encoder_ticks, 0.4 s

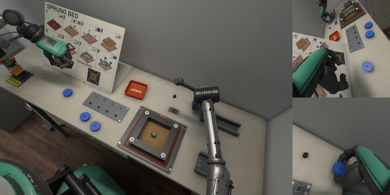R joints 87 32 -82 67 61 -59 36, 693 -165 30, 0 0 -100, 100 8 0, 35, tips 15 21 124, 24 70 125, 7 71 125, -9 41 58, -21 40 52. L joints 105 96 -91 112 118 -70 -48, 403 355 109, 0 0 -100, -49 87 0, 14, tips 17 -26 107, 17 -68 107, 7 -43 74, -10 -41 66, -22 -39 59. Torso joints 251. Base. Camera 257 -211 603, 45 34 -83, 65 -76 4
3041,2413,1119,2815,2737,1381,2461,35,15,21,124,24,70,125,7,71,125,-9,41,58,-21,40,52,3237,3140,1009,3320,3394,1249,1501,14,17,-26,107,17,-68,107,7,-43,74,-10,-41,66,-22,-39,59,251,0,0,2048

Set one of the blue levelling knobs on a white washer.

3089,2525,1114,3040,2739,1292,2559,20,16,35,122,23,61,124,6,65,123,-10,42,56,-21,41,51,3239,3140,1010,3321,3394,1248,1503,15,17,-26,107,17,-68,107,7,-43,75,-10,-41,66,-21,-39,59,250,0,0,2048
